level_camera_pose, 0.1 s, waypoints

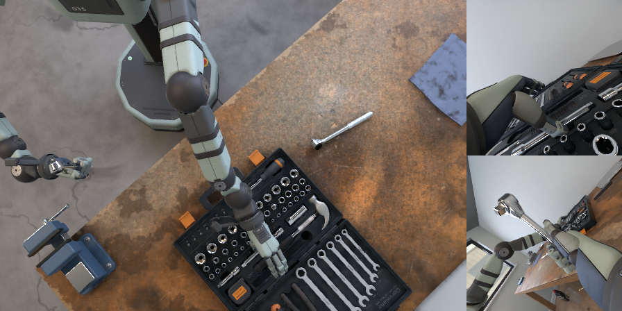R -354 812 100, 70 -32 64, 69 5 -72, 0, tips 54 81 66, 19 36 48, 4 36 44, -10 35 41. L 85 923 -181, 18 75 -64, -55 62 56, 81, tips 13 10 103, 18 -88 105, 4 -89 105, -10 -90 103. Camera 984, 0 99 11, 100 0 0
R411703275570468564569505428000t500500500i500500500m500500500r500500500 L521731205518575436445562556081t500500500i500500500m500500500r500500500

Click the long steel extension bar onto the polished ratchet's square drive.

R412703275570468564569505428000t500500501i500502498m500502500r500502499 L522732205519574435445563556071t498496500i500499500
